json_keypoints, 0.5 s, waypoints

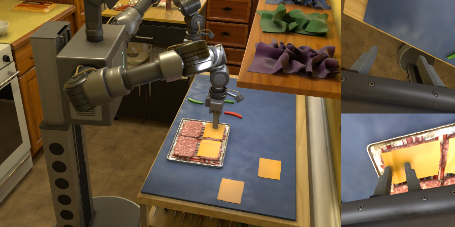R 516 -28 48, 0 0 -100, -13 -99 0, 26. L 400 399 114, 0 0 -100, 8 -100 0, 80. Base. Camera 461 -1434 916, -8 86 -51, 100 10 1
{"right": {"points": [515.6, -28.2, 167.6, 519.0, -5.4, 47.6, 513.1, -51.2, 47.7]}, "left": {"points": [399.5, 399.5, 234.0, 403.6, 349.2, 114.1, 395.7, 449.0, 113.8]}, "base": [0.0, 0.0, 0.000]}

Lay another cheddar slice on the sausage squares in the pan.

{"right": {"points": [536.9, -51.4, 201.1, 542.8, -26.9, 81.2, 536.6, -75.7, 81.0]}, "left": {"points": [399.5, 399.6, 234.0, 403.6, 349.2, 114.1, 395.7, 449.1, 113.8]}}
